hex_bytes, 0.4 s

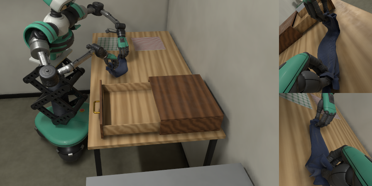R -178 889 1497, 4 100 5, 62 -6 78, 0, tips 17 52 121, 21 67 124, 4 64 125, -12 62 121, -28 63 109. L -119 926 1734, 0 100 -5, -21 4 98, 0, tips 15 -48 124, 21 -63 125, 4 -62 125, -13 -57 122, -27 -59 109. Base. Camera 967, 1 59 81, 100 -2 0

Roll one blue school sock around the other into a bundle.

894B1D78863287056EFFF800800800800800800800800800800800800800800800800800800800800800FFF800800800800800800800800800800800800800800800800800800
